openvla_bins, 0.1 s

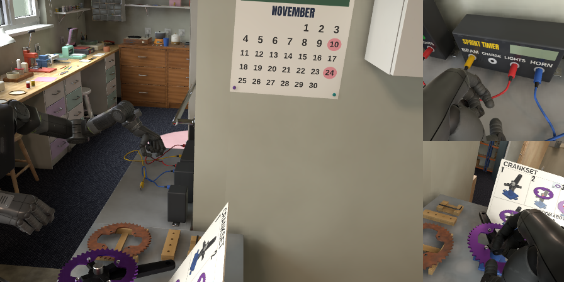R -404 200 981, 34 68 65, 94 -19 -29, 7, tips 17 31 106, 18 62 108, 6 44 74, -10 40 66, -22 39 60. L -233 68 1654, 12 99 -9, -83 5 -56, 7, tips 17 -31 107, 18 -63 108, 6 -44 74, -10 -41 65, -22 -40 59. Base. Camera 1578, 4 -93 -36

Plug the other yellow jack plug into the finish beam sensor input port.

128 128 128 128 128 128 18 128 128 128 128 128 128 128 128 128 128 128 128 128 128 128 122 136 111 130 149 132 19 128 128 128 128 128 128 128 128 128 128 128 128 128 128 128 128 128 128
